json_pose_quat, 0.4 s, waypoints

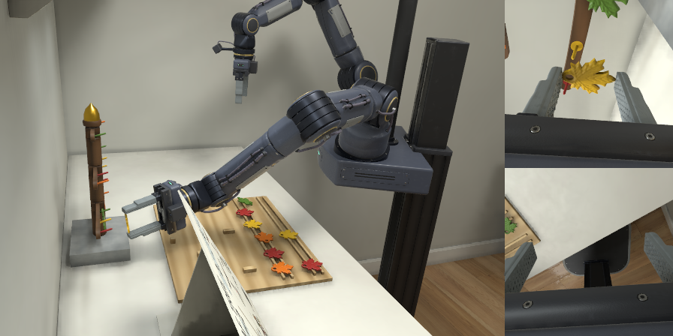R 446 4 288, 0 0 -100, 0 -100 0, 110. L 594 599 114, 70 70 -13, -12 -6 -99, 53. Base. Camera 252 1440 591, 9 -93 -36, -99 -12 6
{"right": {"position": [0.446, 0.004, 0.288], "rotation": [0.001, 1.000, 0.000, 0.000], "gripper": 0.110}, "left": {"position": [0.594, 0.599, 0.114], "rotation": [0.616, -0.687, 0.303, -0.239], "gripper": 0.053}, "base": [0.000, 0.000, 0.000]}

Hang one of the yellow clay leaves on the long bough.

{"right": {"position": [0.446, 0.003, 0.286]}, "left": {"position": [0.606, 0.609, 0.114], "rotation": [0.619, -0.685, 0.301, -0.241], "gripper": 0.047}}
